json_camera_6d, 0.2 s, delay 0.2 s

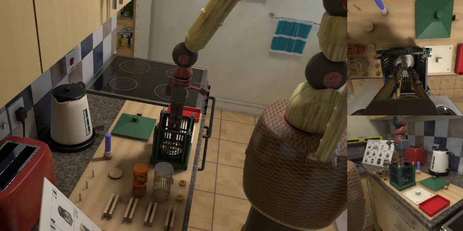R 5 39 1198, -11 84 54, 16 -52 84, 19. Camera 1738, 11 -84 -54
{"arm": {"position": [0.005, 0.039, 1.198], "rotation": [-0.980, -0.181, 0.079, 0.163, -0.517, 0.840], "gripper": 0.019}}

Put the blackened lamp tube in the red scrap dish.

{"arm": {"position": [0.008, 0.025, 1.190], "rotation": [-0.981, -0.180, 0.078, 0.162, -0.518, 0.840], "gripper": 0.009}}
